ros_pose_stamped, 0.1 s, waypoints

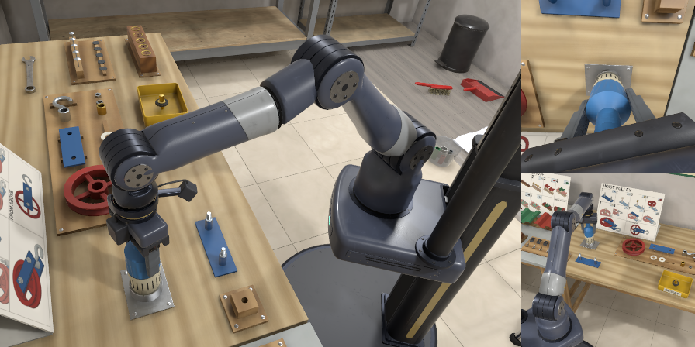R 517 406 906, 0 0 -100, -79 61 0, 57. Base. Camera 292 831 1543, 7 -74 -67, -98 -19 10
pose: {position: {x: 0.5169, y: 0.4061, z: 0.9056}, orientation: {x: 0.440, y: -0.898, z: 0.000, w: 0.000}}
gripper: {position: 0.0570}
base: {forward: 0.0000, left: 0.0000, turn_left: 0.000}

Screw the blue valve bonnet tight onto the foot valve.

pose: {position: {x: 0.5172, y: 0.4068, z: 0.9060}, orientation: {x: 0.028, y: -1.000, z: 0.000, w: 0.000}}
gripper: {position: 0.0471}
base: {forward: 0.0007, left: 0.0003, turn_left: 0.000}
